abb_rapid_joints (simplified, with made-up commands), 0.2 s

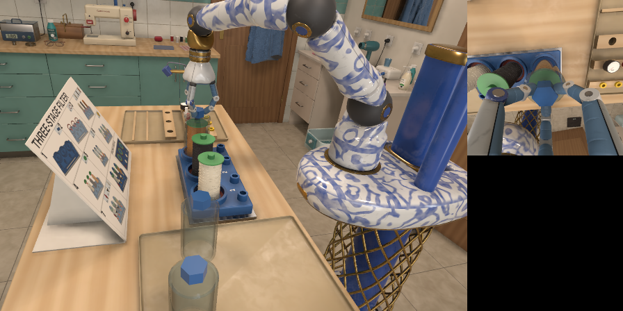R joints -20 48 -75 95 48 75 62, 478 -223 198, 0 0 -100, -59 -81 0, 30, tips 0 -23 145, 20 12 145, -19 13 145. Torso joints 591. Base. Camera 648 661 552, -28 -83 -49, -96 27 9
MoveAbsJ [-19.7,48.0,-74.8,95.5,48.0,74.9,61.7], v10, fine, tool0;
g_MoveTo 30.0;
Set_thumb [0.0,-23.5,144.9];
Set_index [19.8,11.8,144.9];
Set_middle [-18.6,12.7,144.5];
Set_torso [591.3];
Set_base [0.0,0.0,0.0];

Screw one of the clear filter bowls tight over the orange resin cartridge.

MoveAbsJ [-21.1,52.2,-79.5,95.6,52.3,78.5,86.0], v100, fine, tool0;
g_MoveTo 15.0;
Set_thumb [0.0,-2.1,133.4];
Set_index [-6.3,-4.1,127.9];
Set_middle [6.7,-5.6,126.7];
Set_torso [592.1];
